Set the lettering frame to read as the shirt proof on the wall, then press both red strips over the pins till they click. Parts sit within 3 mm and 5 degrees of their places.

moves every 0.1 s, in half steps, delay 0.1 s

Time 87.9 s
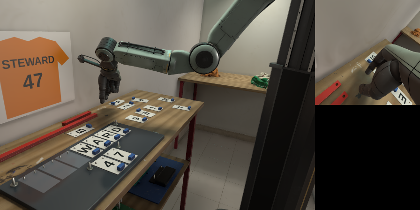C519 R446575494482598502516501599018t520530649i520582650m508552590r487548579e540519447

R513508611502532503500
R511516596502528503500
R510528567504520502500
R505536539504512502500
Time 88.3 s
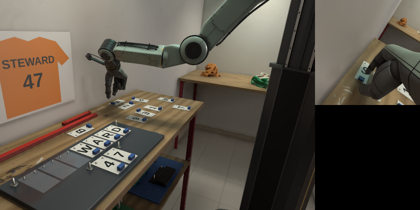C519 R448578514481598506535501594018t520530649i520582650m508552590r487548579e535515455

R502532515
R499520503
R501510497500500500500
hold
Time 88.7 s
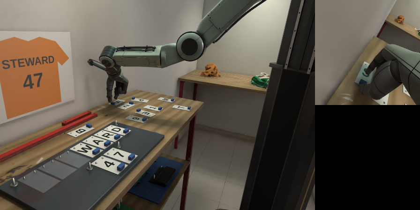C519 R449584518481598508538500592018t520530649i520582650m508552590r487548579e532512457

R499500498
hold
R500502500t500502500i500498500
R502508499t500505500i501495500
R503514501
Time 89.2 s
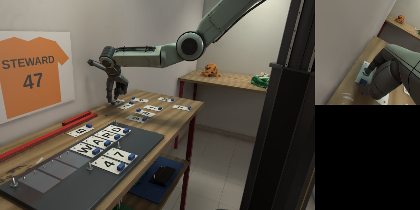C519 R449585517481598508538500592016t520531649i520581650m508552590r487548579e532512457

R503518501t500504500i501495500
R500518500t500504500i500495500
R500512500t500504500i500495500
R500506500t499504500i500495500
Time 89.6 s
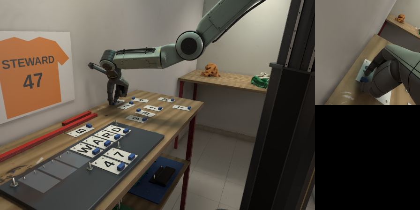C519 R449588517481598508538500592009t520536649i521576650m508552590r487548579e532511458

Rt500504500i501495500
Rt500504500i501495500
Rt500499500i501495500
Ri501495500
